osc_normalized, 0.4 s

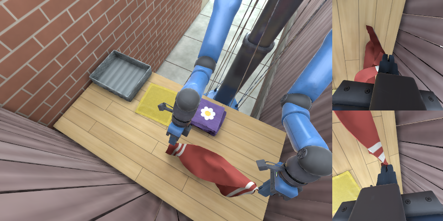R 694 -149 345, 42 0 -91, 91 1 42, 2. L 692 220 346, 42 0 -91, 91 1 42, 2. Base. Camera 828 -82 977, -34 -23 -91, -50 86 -3

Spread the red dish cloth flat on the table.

[0.000, 0.000, 0.000, 0.000, 0.000, 0.000, 0.89, 0.000, 0.000, 0.000, 0.000, 0.000, 0.000, 0.93, 0.000, 0.000, 0.000]
